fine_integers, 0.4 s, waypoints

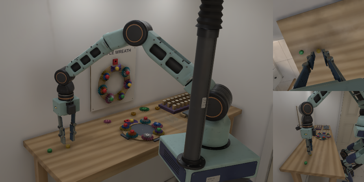R 398 458 830, -1 0 -100, 36 -93 0, 32. Base. Camera -780 593 1490, 88 -33 -35, -33 -94 5
39751,45822,83043,30844,5804,-105,3190,0,0,0

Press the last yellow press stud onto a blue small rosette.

39839,45835,81923,30862,5812,-100,3190,1,2,0
